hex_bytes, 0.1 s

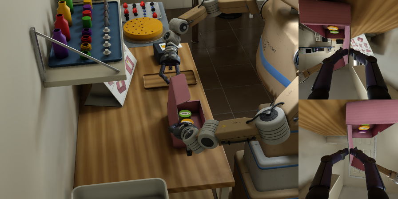R 30 1078 1613, -9 42 -90, 100 0 -10, 0, tips 0 -4 144, 0 8 145. L 53 1077 1303, -21 42 88, -97 1 -24, 0, tips 0 8 145, 0 -5 145. Base. Camera 1237, -3 59 81, 100 6 0

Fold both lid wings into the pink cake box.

800800800800800800FFF800800800800800800800800800800800800FF8800800800800800800800800800
